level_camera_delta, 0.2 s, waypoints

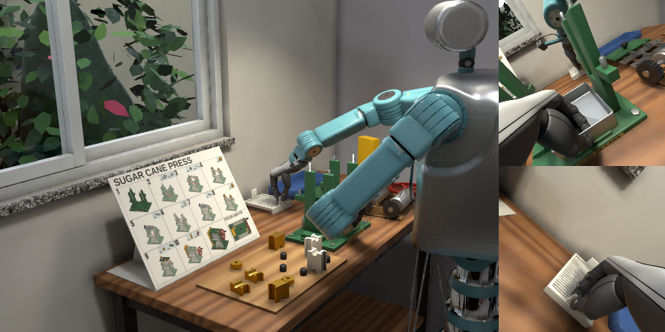R 93 598 1813, 0 100 0, -76 0 65, 0, tips 16 40 124, 21 53 125, 5 54 125. L 288 601 1568, 10 97 23, 81 6 -59, 1, tips 15 -37 123, 21 -53 124, 4 -53 125. Base. Camera 647, -1 26 97, 100 2 0

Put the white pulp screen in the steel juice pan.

R500500500500500500500t507544471i497471483m500484491 L500500500500500500508t500505500i500494500m500493500
